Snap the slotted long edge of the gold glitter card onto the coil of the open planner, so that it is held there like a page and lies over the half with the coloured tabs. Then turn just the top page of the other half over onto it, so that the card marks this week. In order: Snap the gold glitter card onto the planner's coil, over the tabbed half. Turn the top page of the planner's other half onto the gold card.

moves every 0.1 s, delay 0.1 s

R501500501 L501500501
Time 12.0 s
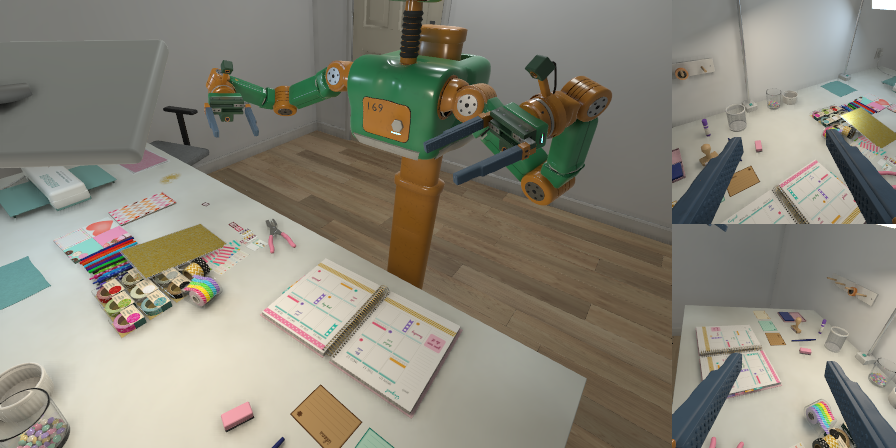C535 R442577450537528412410486458080e462579525 L539558372408532476471488595080e605584406

R501499500500500499500
R501498499501500497500
R502496496502500492500
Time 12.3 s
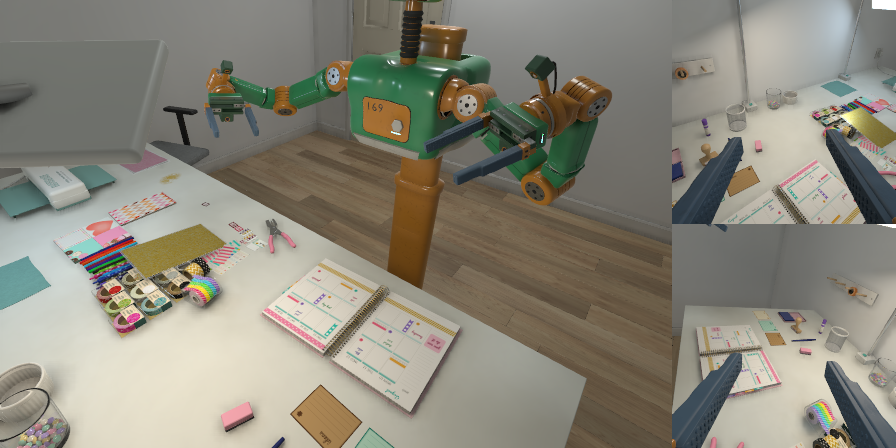C535 R442577450537528412410487458080e462579525 L539558372408532476471488595080e605584406

R502493494503501486500e495491499
R500492493504503480500e494487501
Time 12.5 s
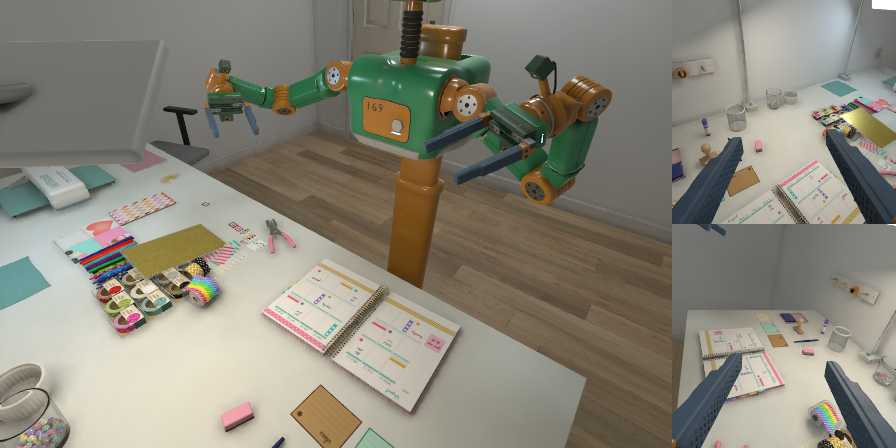C535 R443576449539528412410492458080e461578524 L539558373408532476471488595080e605584406

R496491493506505475500e494486500
R491490494508507471500e493482500
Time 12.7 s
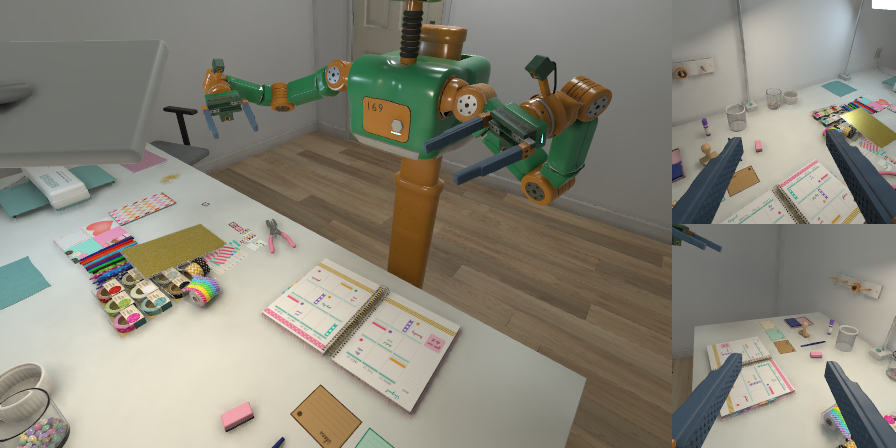C535 R443575447541525412409507459080e460575525 L539558372408532476471488595080e605584406

R484490496509511468500e494480502
R475491500510515466500e496479504
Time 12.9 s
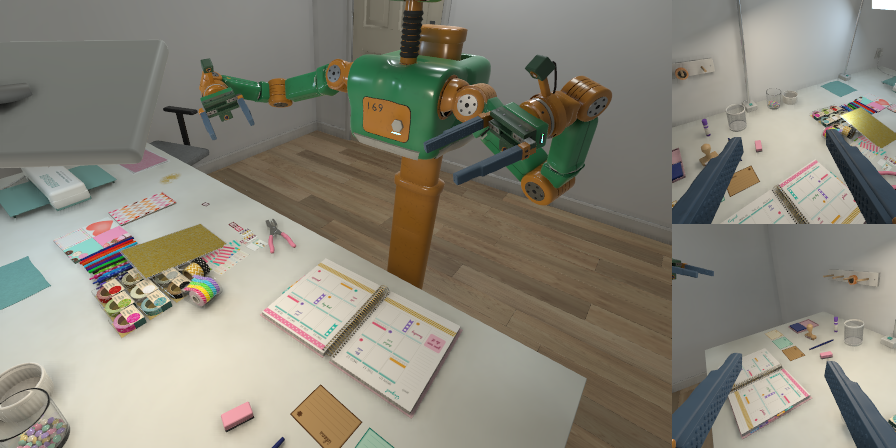C535 R441573446542521412411529465080e458572524 L539558372408532476471488595080e605584406

R466492506509519465500e498479506
R458494513508523464500e501480509
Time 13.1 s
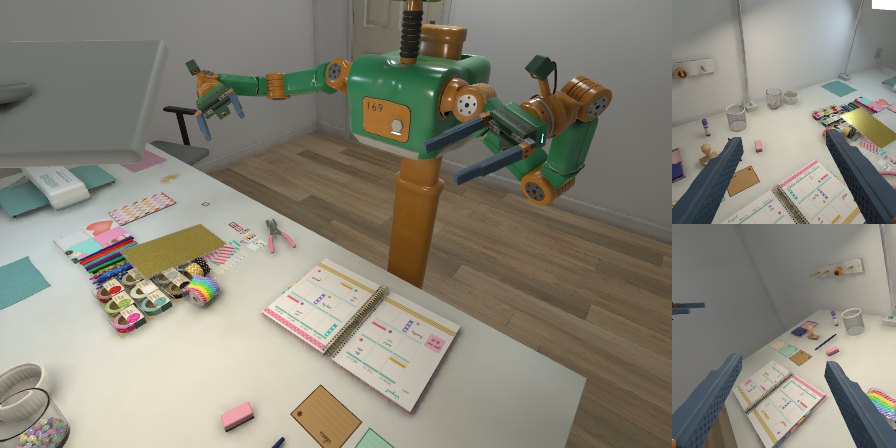C535 R436571445537518409419553477080e457567525 L539558372408532476471488595080e605584406

R453495520506525465500e503481510
R452495527504526468500e504484511
